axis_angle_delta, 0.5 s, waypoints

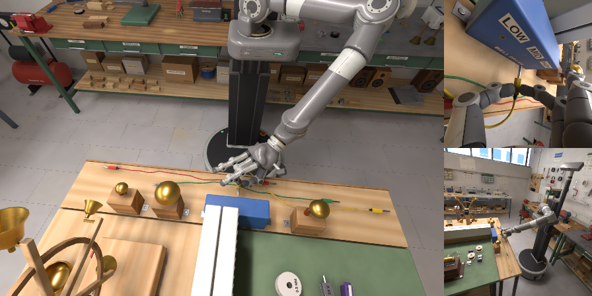R 630 -36 63, 52 -61 -60, 13 -64 76, 6, tips 0 -18 158, 30 99 175, 0 12 160, -30 104 173. Base. Camera 999 -61 760, -60 -6 -80, -8 100 -1

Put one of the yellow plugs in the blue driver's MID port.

position: 0.9 -0.1 0.2; rotation: -0.02 -0.67 -0.75 0.9; gripper: 0.0; thumb: 0.0 1.2 -0.7; index: 0.0 0.0 0.0; middle: 0.0 -1.8 -1.1; ring: 0.0 0.5 -0.3
base: 0.0 0.0 0.0
